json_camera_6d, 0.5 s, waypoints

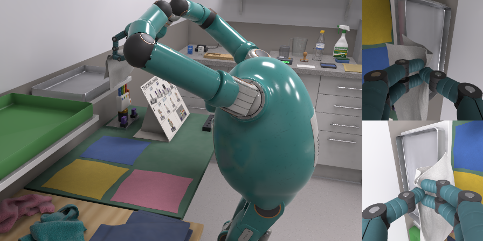R -178 -306 1549, -73 53 43, 62 78 9, 0, tips 0 -6 142, 12 6 144, -12 4 144. L -235 -239 1387, -72 54 43, -63 -77 -8, 0, tips 0 4 142, 12 -6 144, -12 -6 144. Base. Camera 776, 3 -93 -36
{"right": {"position": [-0.178, -0.306, 1.549], "rotation": [0.291, -0.335, 0.896, 0.622, 0.778, 0.089], "gripper": 0.000, "thumb": [0.000, -0.006, 0.142], "index": [0.012, 0.006, 0.144], "middle": [-0.012, 0.004, 0.144]}, "left": {"position": [-0.235, -0.239, 1.387], "rotation": [-0.286, 0.326, -0.901, -0.630, -0.773, -0.080], "gripper": 0.000, "thumb": [0.000, 0.004, 0.142], "index": [0.012, -0.006, 0.144], "middle": [-0.012, -0.006, 0.144]}, "base": [0.000, 0.000, 0.000]}

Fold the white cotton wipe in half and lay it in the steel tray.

{"right": {"position": [-0.258, -0.333, 1.562], "rotation": [0.292, -0.334, 0.896, 0.533, 0.835, 0.137], "gripper": 0.000, "thumb": [0.000, 0.015, 0.130], "index": [0.012, -0.010, 0.136], "middle": [-0.012, -0.011, 0.135]}, "left": {"position": [-0.315, -0.265, 1.399], "rotation": [-0.283, 0.329, -0.901, -0.546, -0.828, -0.130], "gripper": 0.000, "thumb": [0.000, -0.015, 0.130], "index": [0.012, 0.011, 0.136], "middle": [-0.012, 0.010, 0.136]}, "base": [0.000, 0.000, 0.000]}
